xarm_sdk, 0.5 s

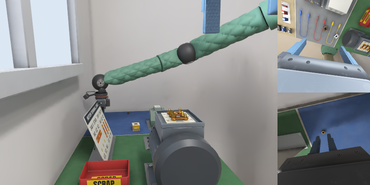R 951 -541 62, 0 0 -100, -1 -100 0, 24. L 734 349 432, 0 0 -100, 0 -100 0, 110. Base. Camera 861 558 389, -10 -98 -16, -99 11 -3
right.set_servo_cartesian([950.6, -540.7, 62.0, 180.0, 0.3, -0.5])
right.set_gripper_position(184)
left.set_servo_cartesian([734.1, 348.6, 431.9, 180.0, 0.1, 0.0])
left.set_gripper_position(850)
base.move(0.0, 0.0, 0.0)

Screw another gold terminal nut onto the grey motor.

right.set_servo_cartesian([950.7, -538.9, 54.5, 179.9, 0.2, 8.0])
left.set_servo_cartesian([733.9, 348.7, 432.0, 180.0, 0.1, 0.0])
